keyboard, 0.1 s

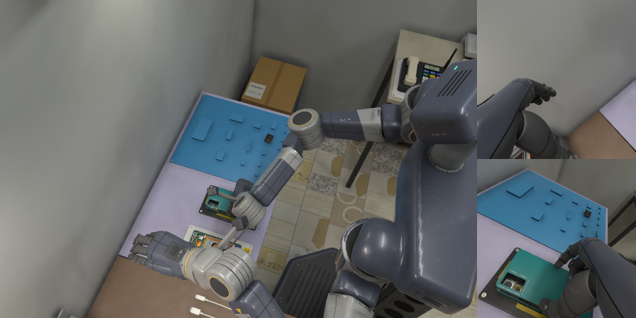R 29 1168 610, -27 96 9, 30 0 95, 34, tips 15 13 124, 15 80 125, 7 45 64, -10 42 57, -21 41 52. L -119 872 320, -23 97 12, 85 26 -46, 96, tips 15 12 123, 21 -106 124, 4 -106 125, -12 -107 122, -28 -104 102. Base. Camera 2029, 3 84 55, 100 -4 0

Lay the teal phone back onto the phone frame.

R> f3 s1 x15
